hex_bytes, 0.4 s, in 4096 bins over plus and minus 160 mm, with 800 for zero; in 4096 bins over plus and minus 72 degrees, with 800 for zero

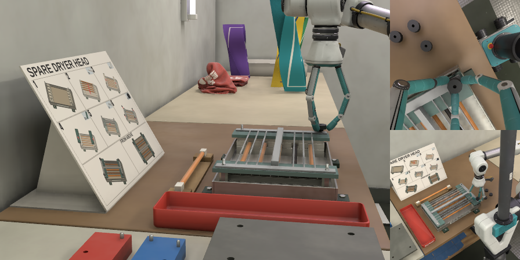R 303 256 1233, 0 100 0, 32 0 -95, 25, tips 0 -19 200, 16 10 200, -16 10 199. Camera 325, 0 21 98, 100 0 0

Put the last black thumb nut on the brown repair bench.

7FE7F98017F88033B8F508008537D778B7AE7CD8857BA7CF
